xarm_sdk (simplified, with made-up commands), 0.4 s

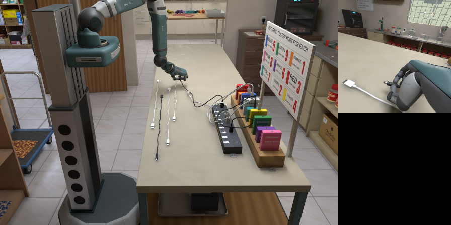R 462 344 31, -1 54 -84, 100 3 1, 0, tips 17 34 106, 19 55 107, 7 43 69. Base. Camera 439 -1291 639, -3 89 -45, 100 2 -1
arm.set_servo_cartesian([462.2, 343.8, 30.9, 179.6, -32.4, 91.7])
arm.set_gripper_position(1)
arm.move_thumb(17.4, 34.4, 106.3)
arm.move_index(18.8, 55.5, 106.9)
arm.move_middle(6.5, 43.4, 68.8)
base.move(0.0, 0.0, 0.0)

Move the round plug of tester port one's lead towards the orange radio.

arm.set_servo_cartesian([419.0, 280.7, 32.9, 179.9, -31.2, 89.6])
arm.set_gripper_position(2)
arm.move_thumb(17.5, 36.4, 106.1)
arm.move_index(18.8, 54.3, 106.2)
arm.move_middle(6.5, 43.4, 68.7)
